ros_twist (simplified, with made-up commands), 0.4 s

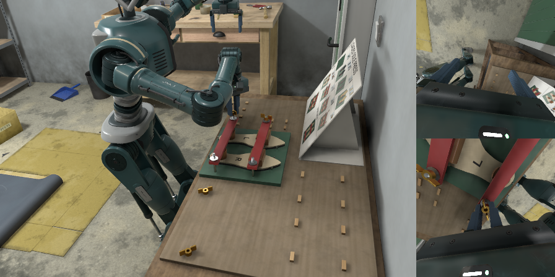R 368 -35 108, -1 0 -100, -80 -60 1, 17. L 306 401 287, -1 1 -100, 99 -12 -1, 110. Base. Camera 507 -1203 730, -17 83 -53, 99 15 -8

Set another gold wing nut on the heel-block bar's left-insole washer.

right_twist: {linear: {x: 0.000, y: 0.000, z: -0.025}, angular: {x: 0.00, y: 0.00, z: 0.00}}
right_gripper: {position: 0.008}
left_twist: {linear: {x: 0.000, y: 0.000, z: 0.000}, angular: {x: 0.00, y: 0.00, z: 0.00}}
left_gripper: {position: 0.110}
cmd_vel: {linear: {x: 0.000, y: 0.000}, angular: {z: 0.000}}
